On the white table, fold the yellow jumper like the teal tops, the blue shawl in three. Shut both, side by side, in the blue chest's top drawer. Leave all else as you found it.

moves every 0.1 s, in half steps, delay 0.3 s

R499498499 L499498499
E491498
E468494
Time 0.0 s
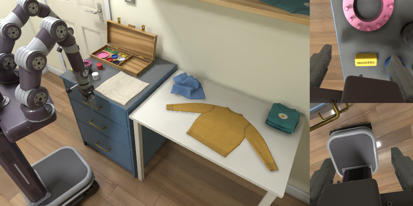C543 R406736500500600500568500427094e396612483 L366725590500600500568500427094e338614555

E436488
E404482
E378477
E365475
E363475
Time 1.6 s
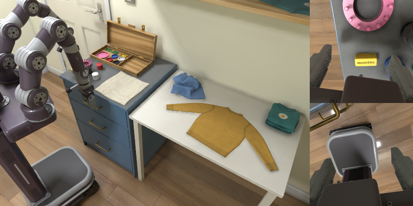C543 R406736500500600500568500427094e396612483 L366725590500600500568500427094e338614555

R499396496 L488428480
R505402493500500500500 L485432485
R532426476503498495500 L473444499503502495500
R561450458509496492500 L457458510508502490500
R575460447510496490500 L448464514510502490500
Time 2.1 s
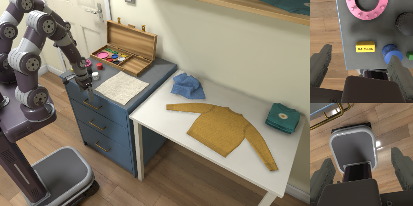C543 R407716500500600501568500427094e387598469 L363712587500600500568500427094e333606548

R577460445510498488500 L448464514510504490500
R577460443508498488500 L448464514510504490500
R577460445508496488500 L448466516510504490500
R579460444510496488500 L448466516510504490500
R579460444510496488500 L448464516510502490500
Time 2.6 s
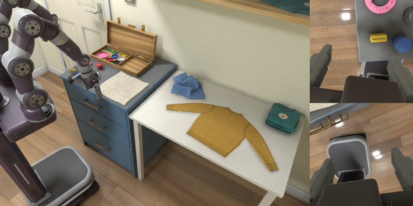C543 R426704487509599511571502429094e386593453 L350701591511599509566499425094e320598541

R577460445508496486500 L448464514510502490500
R577460445508498488500 L448464514510504490500
R577460445510498488500 L448464516510504490500
R573462447508496488500 L452466515510502490500
R545476467504498491500 L469480508
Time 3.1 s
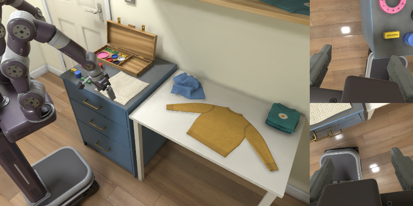C543 R447693472518596521574502432094e386592445 L336692596522596517563499422094e310594533

R516492487 L488494502502500500500
hold
hold
hold
B500497500
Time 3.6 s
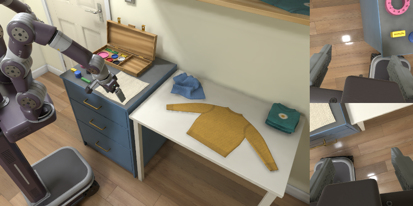C543 R457688464523594526575500434094e388592443 L330688598527594521562500422094e307593531

L500498500 B501492501
B502486502
B503480503
B504475504
R504500497 B504470505
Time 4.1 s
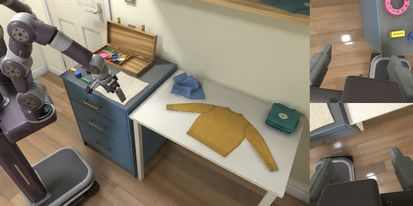C543 R460688463523594526575500434094e391592441 L332688596527594521562500422094e309593529

B505464505
B506459506
B507455507
B507450507
B508446508
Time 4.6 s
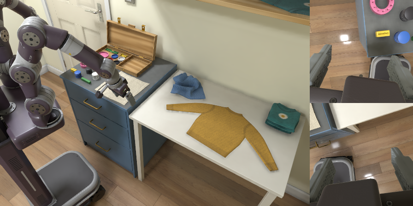C543 R473688454523594526576500435094e405592431 L343688586527594522564500423094e322593517

B508443509
B509439509
B509436509
B510433510
B510431510
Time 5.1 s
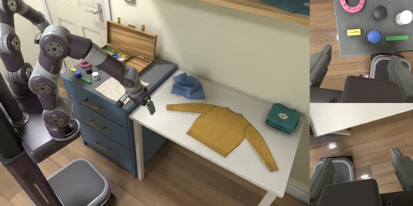C543 R498688440522594527578500438094e431592415 L364688567526594523566500425094e344593498

B510430510
B510428511
B511428511
B511428511
B511427511
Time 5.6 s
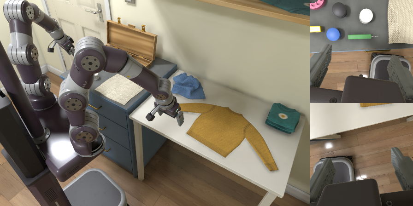C543 R529688423521594528581500441094e463592395 L390688545525594524569500428094e374593475

B510428511
B510430510
B510431510
B510433510
B510435510
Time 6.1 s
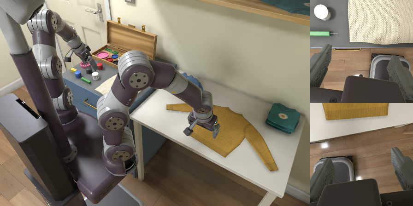C543 R562688407519594529583500444094e497592377 L419688523524594525572500431094e405593453

B509439509
B508442509
B508445508
B507449507
B507453507
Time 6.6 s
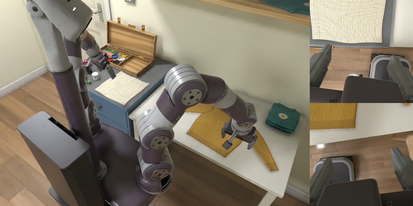C543 R592688394518594529585500447094e528592361 L444688505523594526575500433094e433593434

B506459506
B505464505
B504468505
B504474504
B503479503
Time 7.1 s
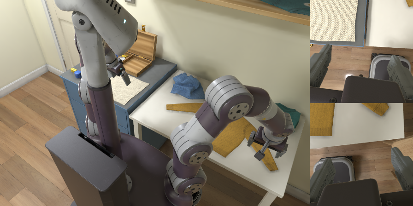C543 R614688386517594530586500449094e550592351 L463688493522594526576500435094e453593422

B502485502
B501491502
hold
hold
hold
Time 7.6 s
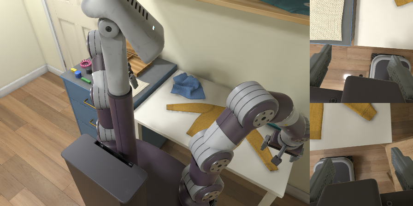C543 R623688382517594530587500450094e560592347 L471687488522594527577500436094e462593416

hold
hold
E502500
E517501
E545502
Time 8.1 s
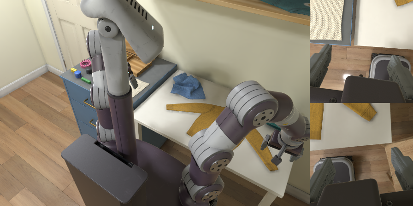C543 R622688383517594530587500450094e560592347 L470688488522594526577500436094e462593416

E579504
E609506
E629507
E634507
E625507
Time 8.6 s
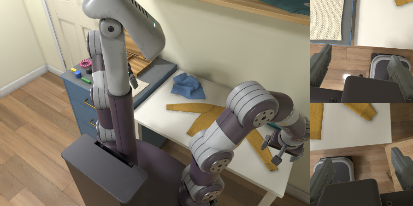C543 R622688383517594530587500450094e560592347 L470688488522594526577500436094e462593416

E603506
E569504
hold
hold
hold
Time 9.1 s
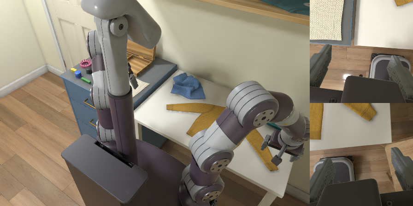C543 R622688383517594530587500450094e560592347 L470688488522594526577500436094e462593416

hold
hold
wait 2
B505501501
B516503505
B531506510
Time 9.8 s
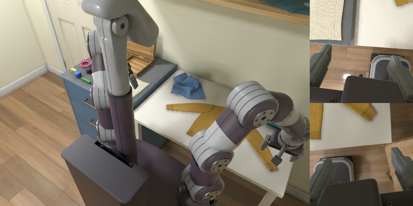C543 R622688383517594530587500450094e560592347 L470688488522594526577500436094e462593416

B544508513
B552509515
B554510516
B551510515
B542508513
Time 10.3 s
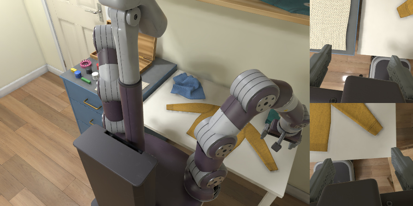C543 R629688404516594531589500454094e568592367 L473688504521594527579500439094e467593432

B529505509
B514503504
hold
hold
hold
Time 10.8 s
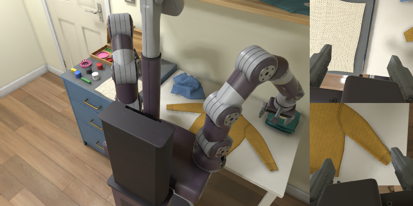C543 R635688429515594531590500457094e574592387 L475688522520594528582500442094e472592449

hold
hold
hold
hold
R464510518497502502497
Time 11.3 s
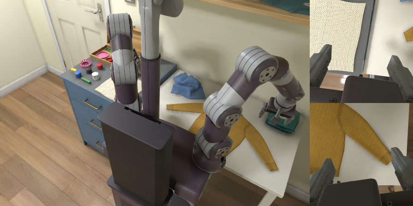C543 R634688428515594531590500457094e575592388 L475688521520594528582500442094e472593449

R432522538495506503494
R418526546493506504500
R416524547494506506497
R418524546494506506500
R420526545494506506497
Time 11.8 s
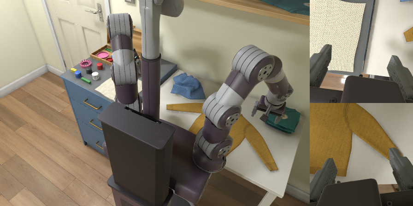C543 R623692435514595527589500454088e571592389 L475688521520594528582500442094e472593449

R418526546494506506500
R418524546494506506497
R418526546495506507500
R418526546495506507496
R418526546495506507500
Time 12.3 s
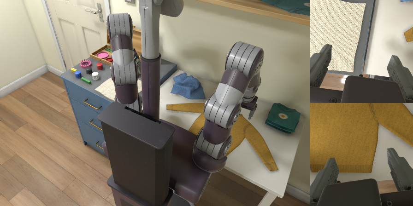C543 R601699448512597519586500449079e568592397 L475688521520594528582500442094e472593449

R418526546495506507497
R418526546496506505500
R418524546496506505497
R418524546495506507500
R418526546495506507497
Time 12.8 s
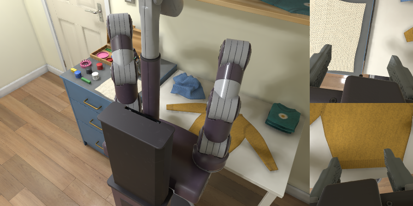C543 R579707461509599512582500443072e564597410 L475688521520594528582500442094e472593449

R418526546495506507500
R418526546495506507497
R418526546495506507500
R418526546494508506497
R418524546494508506500
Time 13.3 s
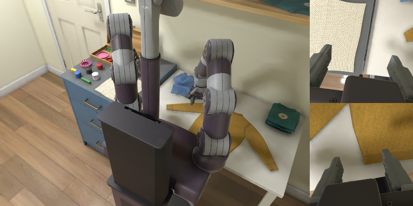C543 R557714475505600506579500438063e555605425 L475688521520594528582500442094e472593449

R423522543495506507500
R453514527
hold
hold
R501498497
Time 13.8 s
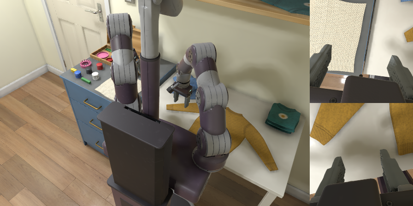C543 R537721486501600499575499434060e546615437 L474688521520594528582500442094e472593449

hold
hold
R481514523500500500495
R459530546500500500491
R451538555
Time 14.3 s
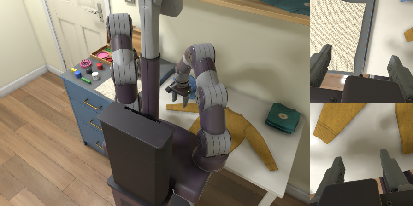C543 R537721486500600500575500434060e546615437 L475688521520594528582500442094e472593449

R452538557500500500495
R453536554503500501500
R455534551
R471520530
hold
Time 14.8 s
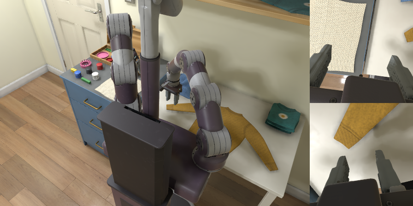C543 R525730501501600499575499434046e539631447 L475688521520594528582500442094e472593449

R500498500
hold
hold
hold
hold
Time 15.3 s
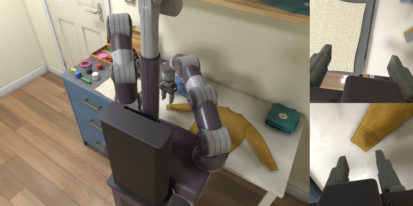C543 R522733505500600500575500434046e537636450 L475688521520594528582500442094e472593449

R501496497
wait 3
R505534513
R508568526
R506566519
R504544507
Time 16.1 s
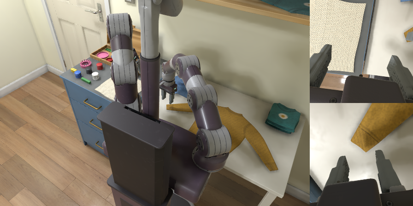C543 R522734506500600501575500434046e537639451 L475688521520594528582500442094e472593449

R501520497
hold
R501498497
hold
R502500499
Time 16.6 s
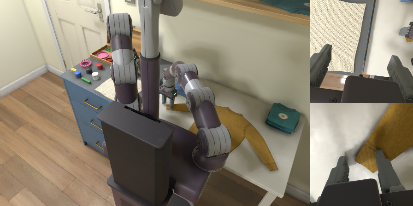C543 R523746509500600500575500434046e537648454 L475688521520594528582500442094e472592449

R501504497
R501508497
hold
hold
hold
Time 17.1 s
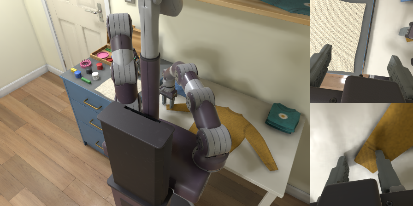C543 R523747509500600500575500434046e537649454 L475688521520594528582500442094e472593449

hold
R501500497
R501500497500500500492
R502500496
R504500495500500500487
R504500495
R504500495500500500490
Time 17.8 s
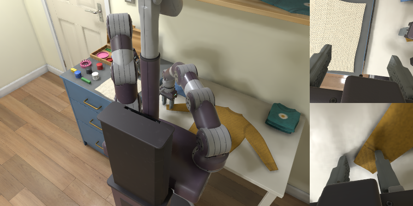C543 R523748509501600500575500434038e537649454 L475688521520594528582500442094e472593449

R506500494500500500490
R504500495501500502492
R503500494
R503502494500500500495
R503502494
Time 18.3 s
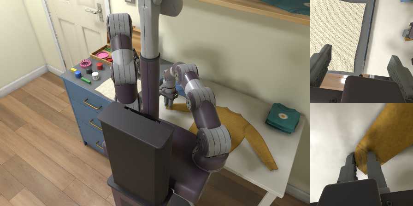C543 R524748508500600500575500434013e538648454 L475688521520594528582500442094e472593449

R504502495500500500495
R506502494
hold
hold
R502502495
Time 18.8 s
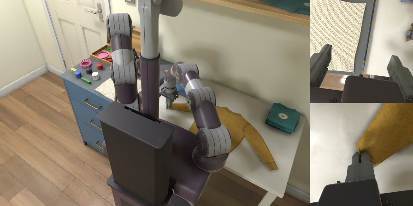C543 R525748507500600500575500434002e538647454 L474688521520594528582500442094e472593449

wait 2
R508482491
R514462485
R516452484
R518452483
R518452483
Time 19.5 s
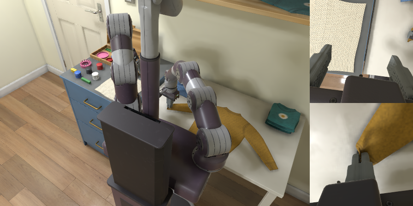C543 R526744506500600501575500434002e539643453 L475688521520594528582500442094e472593449

R514454485
R508472491
R504490495
hold
hold
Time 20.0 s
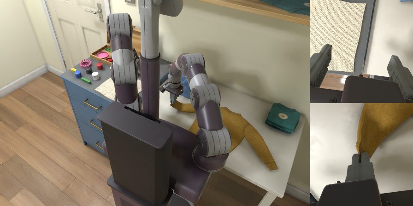C543 R530733502500600500575500434002e542632449 L475688521520594528582500442094e472593449

R520478482501500502500 L504506491498502501497
R538458465504500502500 L507512484495502503493
R544450456505500504500 L508514482496502505500
R544450456503500505500 L508516482496502505496
R544452456502500503500 L508516482493502504500
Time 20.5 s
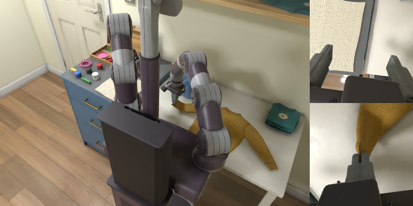C543 R534729499499600502575502434002e545626445 L475689520519595526581500441087e472593449

R543452457502500503500 L509516483493502504497
R544452459502500503500 L506514483496502505500
R545454458502500503500 L510514481496502505496
R544468456503500505500 L522520469493502504500
R545486458504500507500 L535526460493502504496
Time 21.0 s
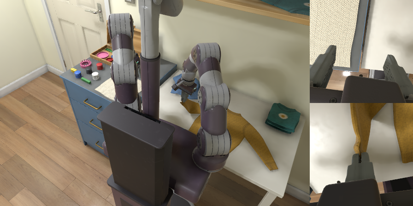C543 R546716488495600506575508434002e553611434 L477694515515597521580500440080e473593450

R545494458505500509500 L540526457494502506500
R545492461507502508500 L541526454492502507497
R545492461507502508500 L541526454491502505500
R542492460506500506500 L539526455493504504496
R542494460506500506500 L538526453493504504500
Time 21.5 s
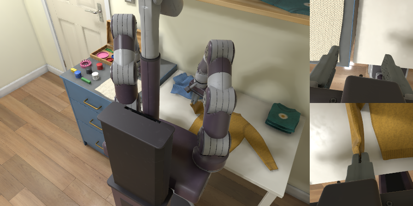C543 R558711477488599511574516435002e561604423 L486701505510598514579501438069e477593450

R541496463507500508500 L539526455493502504497
R539506464507500508500 L547526453493502504500
R536518466507500508500 L555526451493502504496
R533524470507500508500 L556528450495502503500
R533524470507500508500e531512498 L556526450495502503497
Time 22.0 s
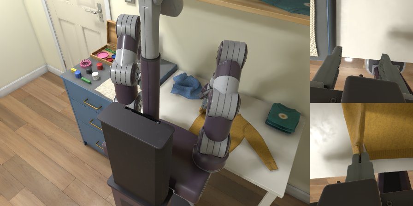C543 R569711467481597517573526436002e568601415 L497709493506600508577501437062e482595451

R533524470507500508500e534512499 L555526448494504501500
R533524470507500508500 L555526448494504501497
R532526468508500509500 L556528450494502501500
R532524468508500509500 L559528450494502501496
R530528472506500506500 L565528452
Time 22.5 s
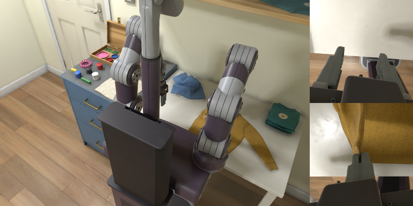C543 R579718459473593524570536438002e576605414 L512717479501600503576501435052e492597451

R526530476506500506500 L574530456497500499496
R524532477506500506500 L578534456
R524532477506500506500 L578534456499500498496
R524532477506500506500 L578532456
R522530478506500506500 L573530459
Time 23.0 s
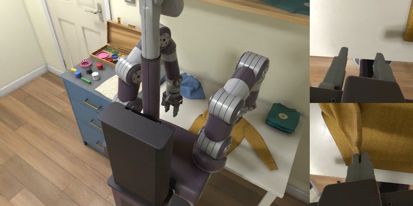C543 R587726452466589530567545441002e587612412 L530726466499600501575501434044e508604451

R513516486504500502500 L545516474
R502504495 L515504489
hold
hold
hold
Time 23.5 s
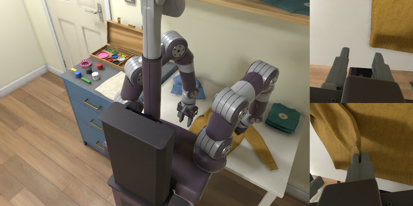C543 R592733448463587533565550443002e593618411 L545732458499600501575501434040e520610447

hold
L510520497
L519540494
L523546492
L522544490
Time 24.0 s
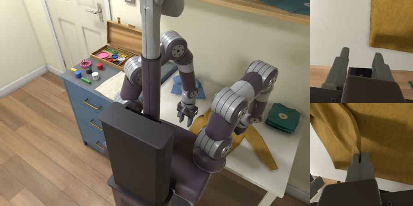C543 R592732448463587533565550443002e593618411 L546735457500600500575500434040e521611448

L512536493
L503528498
L498522501
L497520499
L497512499
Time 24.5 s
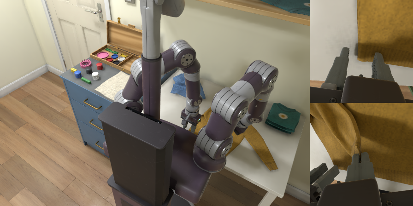C543 R592732448463587533565550443002e593618411 L550745456499600500575501434040e530621449

hold
hold
hold
L497504499
L499506498500500500492
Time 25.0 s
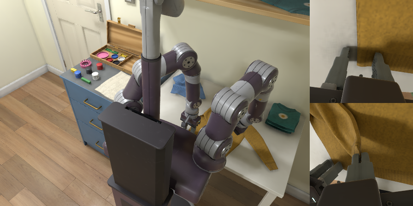C543 R592732448463587533565550443002e593618411 L550748456500600500575500434040e531623449

L501504497
L502504496500500500489
L502506495
L502504495500500500490
L503504494501500502490
L503504494501500502495
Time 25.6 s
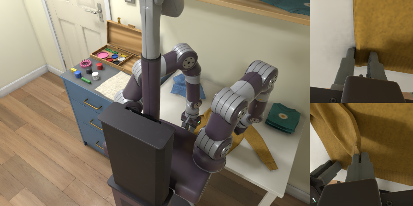C543 R592732448463587533565550443002e593618411 L551748456500600500575500434023e532623449

L503506494
L502506495500500500495
L503504494
L503506494
hold
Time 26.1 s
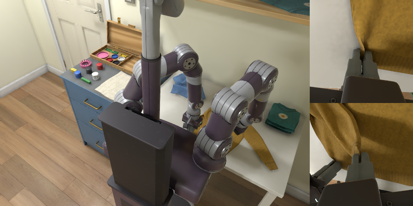C543 R592732448463587533565550443002e593618411 L552748454500600500575500434002e532624448

hold
hold
R512498489 L501496493503500505500
R526498476 L504486491509500511500
R528498473 L506480494512500514500
